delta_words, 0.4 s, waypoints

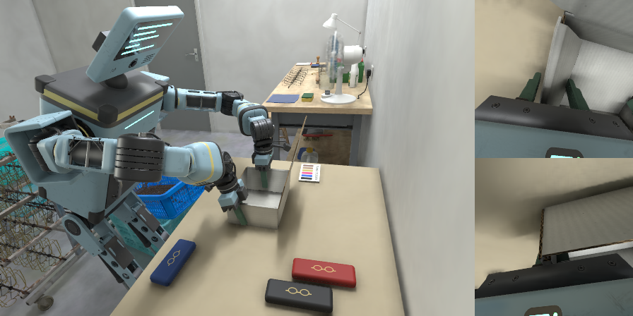R -28 611 767, 31 95 -10, 30 0 95, 9. L 64 594 970, 4 100 -4, -30 -3 -95, 50. Base. Camera 1452, -4 45 89, 100 8 0

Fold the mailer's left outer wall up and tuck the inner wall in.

R left 1 down 10 near 2 tipnear 1 tipright 1 close 9 L right 6 down 16 away 24 tipnear 1 tipright 12 close 9 B500500500
